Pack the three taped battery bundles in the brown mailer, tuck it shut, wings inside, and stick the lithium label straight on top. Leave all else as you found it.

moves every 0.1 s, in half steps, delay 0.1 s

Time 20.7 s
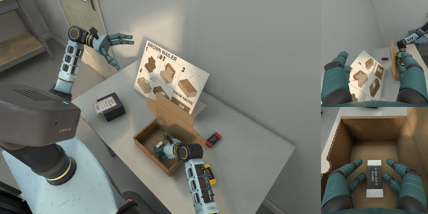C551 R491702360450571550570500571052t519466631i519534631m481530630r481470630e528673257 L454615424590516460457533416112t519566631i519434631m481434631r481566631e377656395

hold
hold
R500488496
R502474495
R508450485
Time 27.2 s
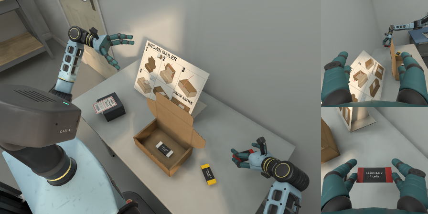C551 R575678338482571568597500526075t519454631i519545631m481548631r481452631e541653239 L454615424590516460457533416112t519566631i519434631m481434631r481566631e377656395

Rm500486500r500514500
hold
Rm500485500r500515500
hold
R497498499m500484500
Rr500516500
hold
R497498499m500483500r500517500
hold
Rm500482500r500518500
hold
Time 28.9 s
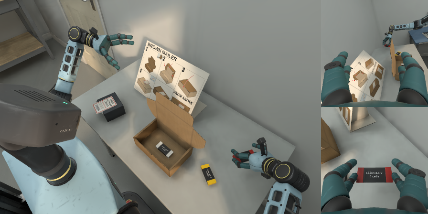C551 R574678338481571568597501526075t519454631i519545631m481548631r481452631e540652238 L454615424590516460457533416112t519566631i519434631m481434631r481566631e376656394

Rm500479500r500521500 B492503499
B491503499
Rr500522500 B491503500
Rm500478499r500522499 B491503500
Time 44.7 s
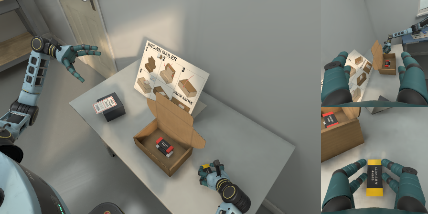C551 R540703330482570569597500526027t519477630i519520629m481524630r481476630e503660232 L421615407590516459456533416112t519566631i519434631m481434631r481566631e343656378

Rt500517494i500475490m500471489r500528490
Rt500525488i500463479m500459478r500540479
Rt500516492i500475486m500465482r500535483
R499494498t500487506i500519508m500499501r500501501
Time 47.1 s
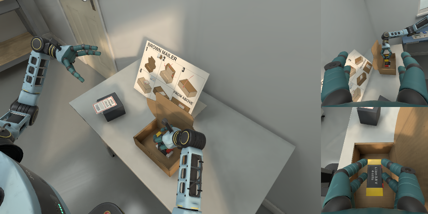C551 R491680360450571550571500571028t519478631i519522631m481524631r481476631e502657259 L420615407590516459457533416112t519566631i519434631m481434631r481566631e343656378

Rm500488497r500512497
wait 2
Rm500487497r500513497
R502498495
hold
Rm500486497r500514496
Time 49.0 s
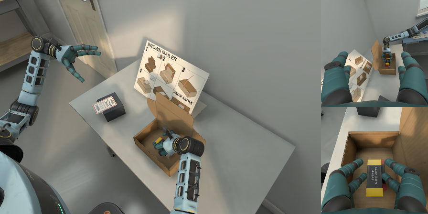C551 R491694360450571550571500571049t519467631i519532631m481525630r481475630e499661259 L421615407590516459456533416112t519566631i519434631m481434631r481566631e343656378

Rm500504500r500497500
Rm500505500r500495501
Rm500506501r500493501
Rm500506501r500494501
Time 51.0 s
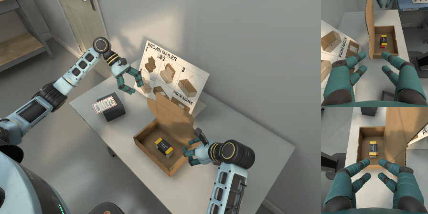C551 R522661335454576546571500570012t519485629i519514629m481513629r481486629e510646245 L465650405554570454431506428029t519521631i519476631m481476631r481524631e378642386

R579468533i500510504 L549534494509502522500t500497499i500505499m500505499r500495499
R552480543495500496500r500488505 L525518496t500491497i500513496m500513496r500487496
R526490536 Lt500496499i500506498m500506498r500494498
R509494522 L499502498t500502501i500499501m500499501r500501501
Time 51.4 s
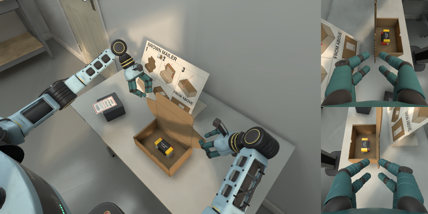C551 R535657340455578544571501571019t519482631i519517631m481517630r481483630e511635258 L474656404544578456429500429015t519515630i519484630m481484630r481516630e391635383

R500498509 Li500495502m500495502r500505502
hold
hold
hold
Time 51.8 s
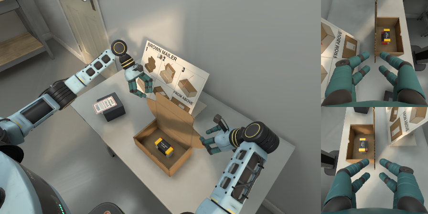C551 R536656342456579544571500571021t519481631i519519631m481519631r481481631e510632262 L474656404544579457429500429021t519519631i519482631m481482631r481518631e391635383

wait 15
R495498498 L495498496
hold
L495498496
hold
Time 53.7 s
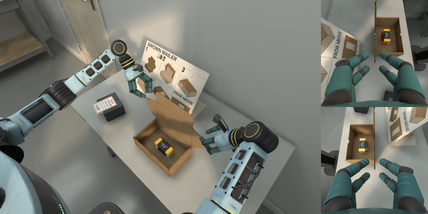C551 R536656342456579544571500571022t519481631i519519631m481519631r481481631e510632262 L474656404544579457429500429022t519519631i519481631m481481631r481519631e391636383

hold
R491512505 L504510491
R482524512 L509524484
R473540521 L518540475
R470546525t500505500i500495500m500496500r500505500 L523546470t500495500i500505500m500505500r500495500
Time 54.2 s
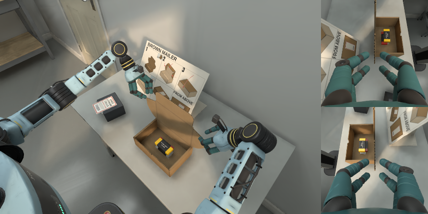C551 R535658343456579544571500571022t519481631i519519631m481519631r481481631e510634262 L474658403544579457429500429022t519519631i519481631m481481631r481519631e391637383

R473544521 L519542472
R479532516t500505500i500495500m500496500r500505500 L514532479t500495500i500505500m500505500r500495500
R486518508t500505500i500495500m500496500r500505500 L507518487t500495500i500505500m500505500r500495500
Rt500505500i500495500m500496500r500505500 Lt500495500i500505500m500505500r500495500
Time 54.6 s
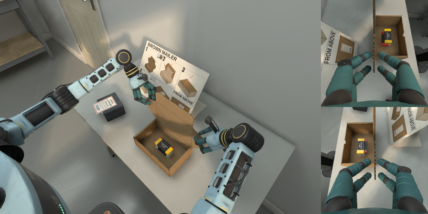C551 R530665347456579544571500571013t519486631i519515631m481515631r481485631e508638263 L478665399544579457429500429013t519514631i519485631m481485631r481515631e392641381

Rt500505500i500495500m500496500r500505500 Lt500495500i500505500m500505500r500495500
Rt500505500i500495500m500496500r500505500 Lt500495500i500505500m500505500r500495500
Rt500505500i500495500m500496500r500505500 Lt500495500i500505500m500505500r500495500
Rt500504500i500497500m500496500r500505500 Lt500495500i500505500m500505500r500495500
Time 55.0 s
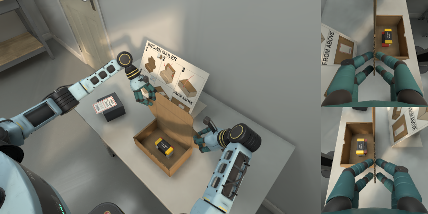C551 R530666347456579544571500571002t519491631i519509631m481511631r481491631e508639263 L478666398544579457429500429002t519509631i519491631m481490631r481509631e392641381

Rt500500499i500500499m500496500 Lt500492496i500512495m500512495r500489495
R495498498500508500500t500511494i500482491m500485493r500516492 L497500495500492500500t500481488i500529481m500529481r500472482
R493500495500516500500t500523486i500465476m500468479r500532477 L494500494500484500500t500471478i500541464m500541464r500460465
R489498492500528500500t500531477i500456460m500458462r500542460e508522455 L490498490500472500500t500470477i500542461m500542461r500459462
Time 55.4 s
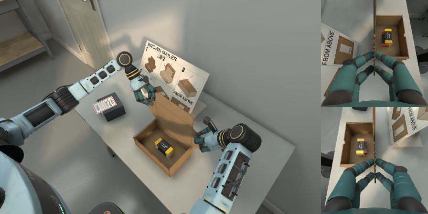C551 R530666347457579544572500570000t519493631i519508631m481509631r481494632e508639262 L478666398544579457430500428000t519506631i519493631m481493631r481506631e391642381

R485498490500540500500t500530478i500457462r500541462e509526441 L488498486500460500500t500471478i500541462m500541462r500460463
R484498486500546500500 L487498484500454500500t500472479
R482498487500550500500t500529479 L486498482499452498500
R482498487500550500500 L489498483499450498500i500540463r500461464
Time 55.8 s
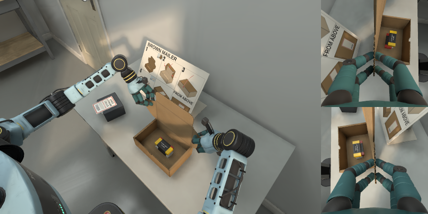C551 R528666346467579551584500554000t519495630i519507631m481508630r481496630e510643253 L477666397551579467446500416000t519506630i519494631m481494631r481505630e384647382

R481498490500550500500 L489498483497450499500
R482498491500550500500 L491498482497450499500
R480498492501550502500 L492498481497450499500
R480498492501550502500 L494498480499450498500
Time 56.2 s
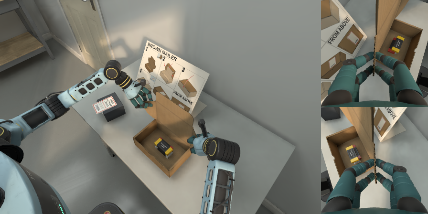C551 R526666345483579559596500528000t519495630i519507631m481508630r481496630e510647244 L476666394559579483472500404000t519506630i519494630m481493631r481505630e376652382

R478498493501550502500 L494498480499450498500
R479498495500550500500 L496498480499450498500e487508498
R480498497500552500500 L496498480499450498500
R479498500502552499500 L498498479499448498500
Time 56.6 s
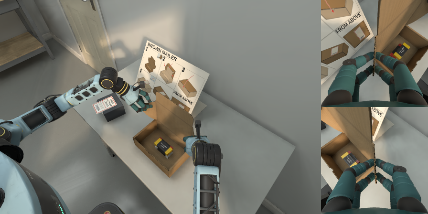C551 R523666344500579561600500500000t518495630i519506631m481508630r481496630e510648239 L476666392561579501500501400000t518506630i519494630m481493631r481505630e373655381

R479498500503552501500 L499498480499448498500
R480498501501550502500 L500498479499448498500
R480498504501550502500 L503498480499450498500
R480498506500550500500 L505498479499450498500
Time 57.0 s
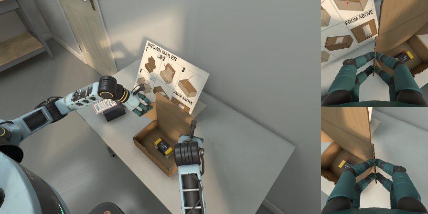C551 R520666345518579559596500471000t518494630i519506631m481508630r481496630e509650240 L476666389559579518529501404000t518507630i519495630m481493631r481505630e375656380

R480498506500548500500 L506498481499452498500
R481498508500546500500 L506498481499454498500
R482498509502544499500e491502548 L509498482499456498500t500471480i500539464m500542461r500462466
R482498509502544499500e491500548 L509498482501456497500
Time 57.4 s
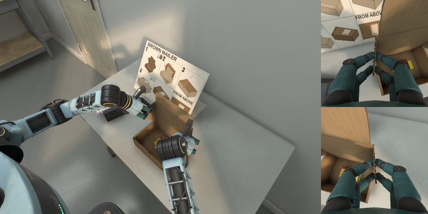C551 R518666346533579551584500446000t518494630i519506631m481508630r481496630e508651247 L477666386551579533554500416000t518506630i519495630m481493631r481505630e381657378

R482498509504540498500 L509498484501458497500
R478502501508532494500 L503502480507468492500
R475508491514520488500 L492506477511478487500
R473514483522510482500 L483512473518488479500e474522498
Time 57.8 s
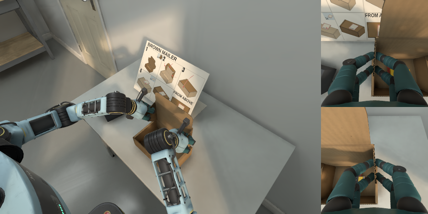C551 R515667347546578544569500428000t518494630i519506631m481508630r481496630e506652253 L478666384543578545572500431000t518506630i519494630m481493631r481505630e388658375

R470520477525504478500 L476518472523494474500e457526500
R471524475525500475500e487536450 L474522473524498473500
R471528475527500474500e479546448 L474526473526500473500e446538488
R473530476527498474500e469554446 L477528474527502474500e445546477
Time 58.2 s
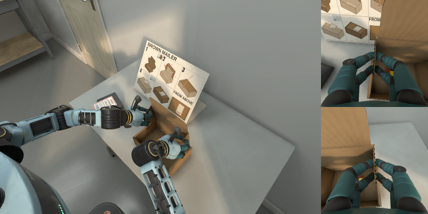C551 R511669344557565550566501425000t518494630i519506631m481508630r481496630e505656248 L475669380549566557576499435000t518506630i519494630m481493631r481505630e382662374

R474534477527498474500t500529480m500459462e462558445 L477532474527502474500e445554468
R477536478524500473500e458556446 L479534477527502474500e444554462
R478538480524500473500e454554447 L482536478526500473500e443552458
R479540482525500475500e451550447 L483538480525500475500e444548455
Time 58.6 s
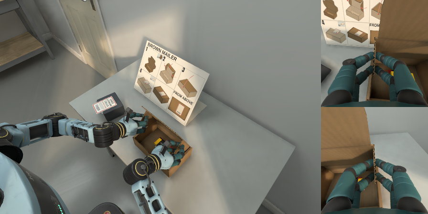C551 R508673340565547560566503425000t518494630i519506631m481508630r481496630e500665239 L471673376558548566576497435000t518506630i519494630m481493631r481505630e373670370

R482544483525498475500e448546448 L483540482525500475500e445544452
R484542486522498477500e449542455 L486540482524502476500e450540452
R487538489517498480500e451538463 L488538486521502480500t500477486i500534473m500537470r500467474e457534453
R491528491511498487500 L493528490514502488500t500491495i500515492m500516491r500486492e470524464
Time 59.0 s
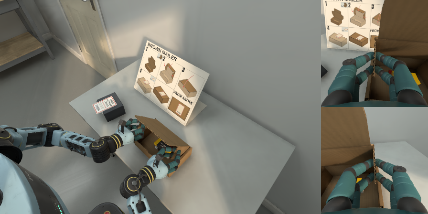C551 R505678337571526565567505426000t518494630i519506631m481508630r481496630e492673230 L469678374564528572575495434000t518506630i519494630m481493631r481505630e364677362

L496518493t500501500i500499500m500499500r500501500
R497512499 Lt500503500i500497500m500497500r500503500
Lt500505500i500496500m500496500r500504500
Lt500507501i500494500m500494500r500507500
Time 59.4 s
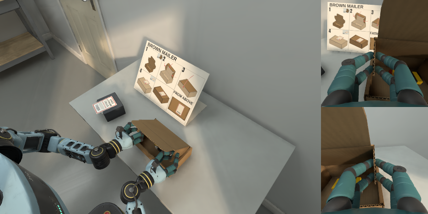C551 R504681336572517567567505426000t518494630i519506631m481508630r481496630e487676227 L468681372566519573575495434001t519508630i519491631m481490631r481507631e360680358

Rm500458461 L500502500500500500500i500494500m500494499
Li500494500
Li500498500m500498499
Lm500501500
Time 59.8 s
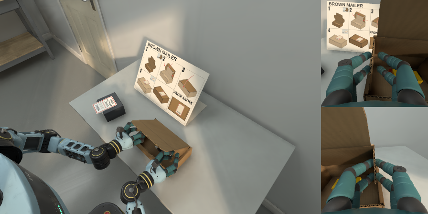C551 R504681336572517567567505426000t519494630i519506631m481508630r481496630e487676227 L468681372566519573574495433013t519514631i519485631m481484631r481514631e360680358

Li500501500
Lr500501500
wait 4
L501500502
Rt500528481m500458460
hold
hold
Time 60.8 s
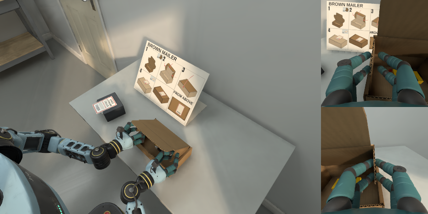C551 R504681336572517567567505426000t519494630i519506631m481508630r481496630e487676227 L468682373566519573575495434014t519515631i519485631m481484631r481515631e360680358

L486498487503500496500e485508485
L471496470506500494500e470516469
L451494451510500490500e450524448
L442490438516502492500t500504500i500496500m500497500r500504500e442520447
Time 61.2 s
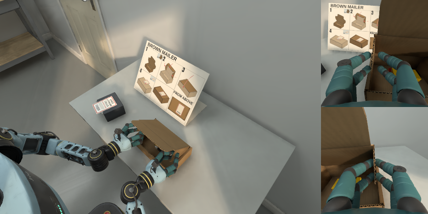C551 R504681336572517567567505426000t519494630i519506631m481508630r481496630e487676227 L465681370566517573574495433014t519515631i519485631m481484631r481515631e358681356

L452484439521504500500
L470478448524506512500m500497500
L490472460527508524500
L505468466529510532500
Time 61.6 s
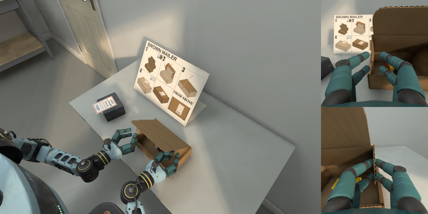C551 R504681336572517567567505426000t519494630i519506631m481508630r481496630e487676227 L458678360568509572572504431021t519518631i519481631m481482631r481519631e351684349

L509466470529512537500
L511466469530512539500
L511466469530512539500e534500509
L511464469529512537500e539500509
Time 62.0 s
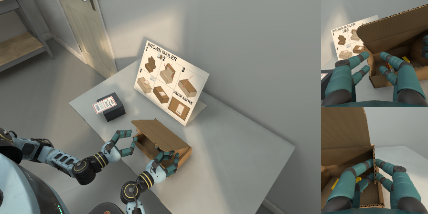C551 R504681336572517567567505426000t519494630i519506631m481508630r481496630e487676227 L460673355570512570564531430022t519519631i519481631m481481631r481519631e354684349

L511464469527512538500e542500507
L511466469527512538500e545500503
L511466469528512540500
L511466469530512539500
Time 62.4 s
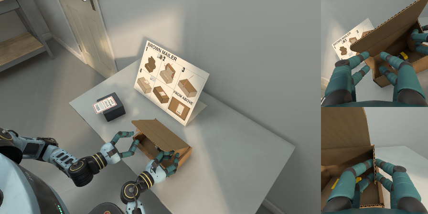C551 R504681336572517567567505426000t519494630i519506631m481508630r481496630e487676227 L462667350572517568550555433022t519519631i519481631m481481631r481519631e361685350

L512466471530512539500
L513464473527512538500
Rt500528482i500459463m500458459 L516464478527510538500
L515462481527510538500e564488502
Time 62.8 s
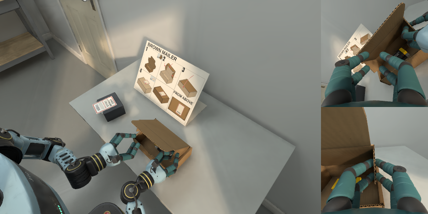C551 R504681336572517567567505426000t519494630i519506631m481508630r481496630e487676227 L464662345572522566531575441022t519519631i519481631m481481631r481519631e369684350

L517462484530512539500e566482506
L518462488530512539500e567478507
L521462489528512540500
L522462491527512538500e564482489
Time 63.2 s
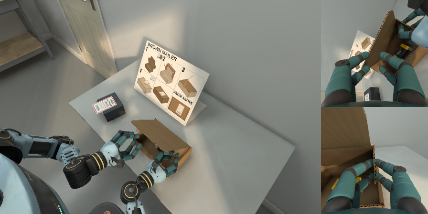C551 R504681336572517567567505426000t519494630i519506631m481508630r481496630e487676227 L467655342570527566509588454022t519519631i519481631m481481631r481519631e380682350

L522462491527512538500e557492470
L523466492527512538500e548498454
L524474499521510536500e539500450
L526488507515508533500e530500455
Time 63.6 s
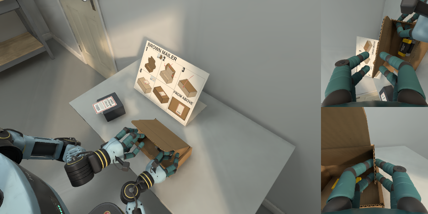C551 R504681336572517567567505426000t519494630i519506631m481508630r481496630e487676227 L471650341568533566486594468022t519519631i519481631m481481631r481519631e390680346

L529510516502506526500e519502467
L529528525495504521500t500496500i500505500m500505500r500496500
L529538530493502513500
L527538529t500496500m500505500
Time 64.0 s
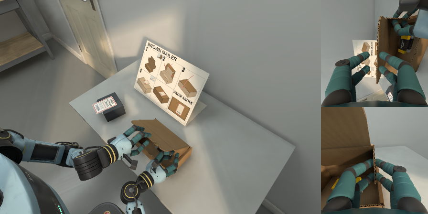C551 R504681336572517567567505426000t519494630i519506631m481508630r481496630e487676227 L476652344564542564471591471018t519517631i519483631m481483631r481518631e395680340

L517528520496500502500t500496500i500505500m500505500r500496500
Lt500496500r500496500
Rt500527483m500458458 Lt500499500i500501500m500501500r500498500
Rt500521488i500466475m500464471r500533474 Lt500494498i500509496m500510496r500491497
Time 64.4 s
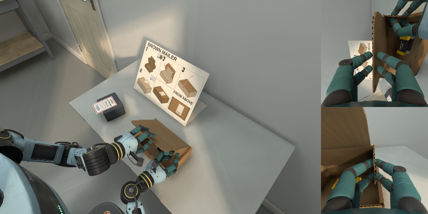C551 R504681336572517567567505426000t519494630i519506631m481508630r481496630e487676227 L479656347563544564469590469008t519512631i519488631m481488631r481513631e393681340

Rt500508497i500487494m500486493r500513494 Lt500485493i500524488m500524487r500477489
Rt500499500i500501500m500501500r500499500 Lt500475485i500537474m500537473r500464475
Rt500497500i500503500m500503500r500497500 Lt500472481i500538469m500539467r500461468
Rt500495500i500505500m500504500r500495500 Li500536469
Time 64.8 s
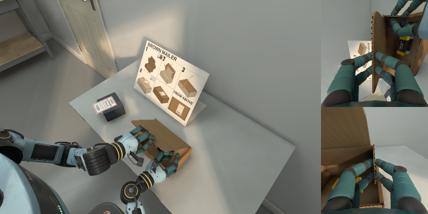C551 R504681336572517567567505426000t519493631i519508631m481510631r481494631e487676227 L479656347563544563469590469000t519508629i519494628m481494629r481508629e393681341

Rt500492500i500507500m500507500r500490500 Lt500475483r500463469
Ri500507500m500507500r500492500 Li500536469
Ri500504500
Rm500500499
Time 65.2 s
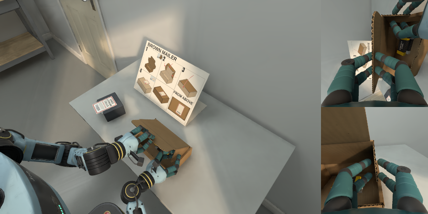C551 R504682337572519567567505426014t519485631i519515631m481517631r481486631e487676227 L480656347563544563469590469000t519507628i519494628m481494629r481507629e393681340

Rm500498500
R497498499
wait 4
L495498498
hold
hold
hold
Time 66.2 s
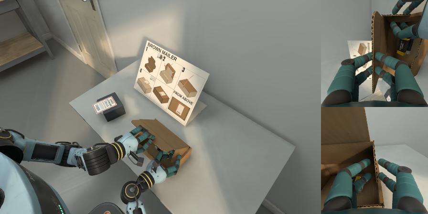C551 R504682337572519567567505426015t519484631i519515631m481516631r481485631e487676227 L479656347563544563469590469000t519507628i519494628m481494629r481507629e393681340

R484498486503500494500e482510487
R469496471507500487500e463518470
R449496450512500480500e439524444
R440496434515500472500e411526423
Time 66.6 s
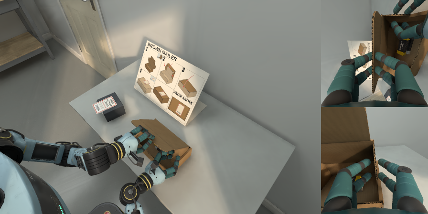C551 R502681335572516567568504427015t519484631i519515631m481516631r481485631e485677225 L479656347563544563469590469000t519507628i519494628m481494629r481507629e393681340

R461496426508494468500e415510405
R492498425499490469500e437486398
R532494440489484479500e483462407 L497498499
R559492462484480495500e513450427
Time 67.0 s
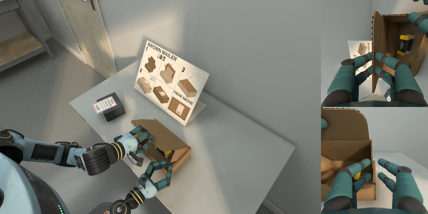C551 R496680323572502570570497428015t519484631i519515631m481516631r481485631e473679210 L479656347564544563469590469000t519507628i519494628m481494629r481507629e393681341

R572484487483476511500e536448452
R575478505486474525500t500494501i500507500m500507500r500493500e549450472
R570472522487474534500t500482501i500519500m500519500r500481500e562452492 L497498499
R566470531487474539500t500478500i500523500m500522500r500477500e576448507
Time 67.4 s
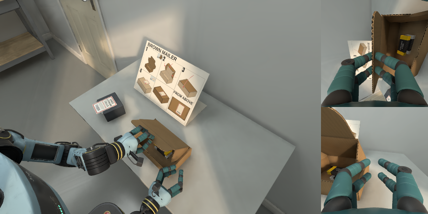C551 R507679320562511578579493439017t519483631i519517631m481517631r481484631e477671201 L479656347563544563469590469000t519507628i519494628m481494629r481507629e393681341

R560468541487472539500e588440521 Lt500476484i500536468
R556468545487472539500e597426530
R553470549487472539500e597416537
R552472552485474540500m500502500
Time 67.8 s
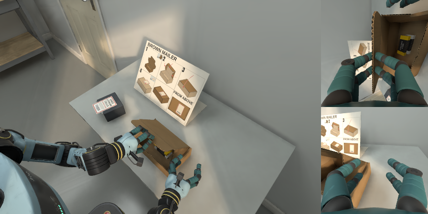C551 R518675326544528585587507452060t519462631i519538631m481537631r481462631e490662203 L479656347563544563469590469000t519507628i519494628m481494629r481507629e393681340

R549474553485476540500
R542476557486476542500
R528482562486474542500
R513488568488472541500
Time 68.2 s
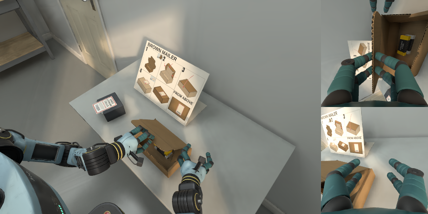C551 R526672336524543587590524463062t519461631i519539631m481539631r481461631e503650212 L479656347563544563469590469000t518507628i519494628m481494629r481507629e393681340

R496498574487472539500 L497500499502500499500
R482506577487472539500 L497500499504500495500
R472514579485472540500 L496502497510500490500
R466518577485472540500 L495504498517500482500
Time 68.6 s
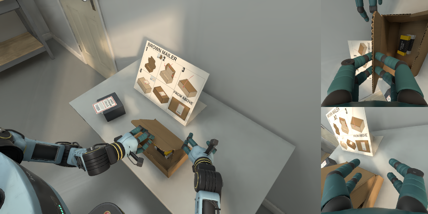C551 R527671348499553585587542475062t519461631i519539631m481539631r481461631e508650227 L479656347564544564469590469000t518507628i519494628m481494629r481507629e393681341

R462520577487472539500 L494508497525500475500
R459524576487472539500 L494510497530500471500
R455528574487474539500 L493514495531500468500
R452532568487474536500 L491516496531500468500t500476485i500537468m500538466
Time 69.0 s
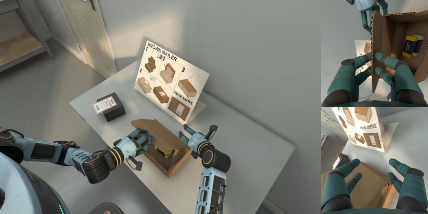C551 R521675360473556578578560484062t519461631i519539631m481539631r481461631e507653247 L479657347568528568480596480000t519507628i519494628m481494629r481507628e387683343

R451536553489478531500 L491518496532502467500
R454536533490484524500 L494518497533502469500e466496529
R460532510494490514500 L494520497533500469500e472494528
R469524494497496506500 L495522496532500467500
